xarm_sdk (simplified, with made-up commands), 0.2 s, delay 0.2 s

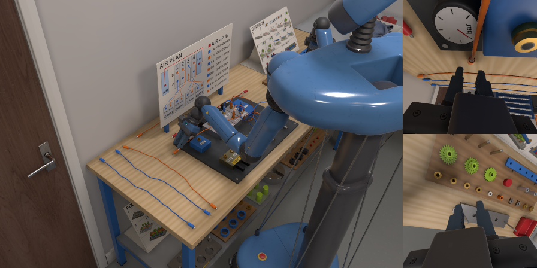R 694 -330 240, 34 -9 -94, 84 -42 34, 24. L 432 494 54, -15 58 -80, -97 -25 0, 24. Base. Camera -837 858 1279, 70 -26 -66, -34 -94 2
right.set_servo_cartesian([694.3, -329.9, 240.2, 159.9, -3.8, 64.5])
right.set_gripper_position(221)
left.set_servo_cartesian([431.6, 494.4, 54.0, 179.8, 36.9, -75.4])
left.set_gripper_position(221)
base.move(0.0, 0.0, 0.0)

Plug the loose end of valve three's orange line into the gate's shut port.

right.set_servo_cartesian([694.2, -329.9, 240.2, 159.9, -3.8, 64.5])
left.set_servo_cartesian([426.7, 512.6, 21.5, 179.8, 37.5, -75.6])
base.move(0.1, -0.1, 0.0)
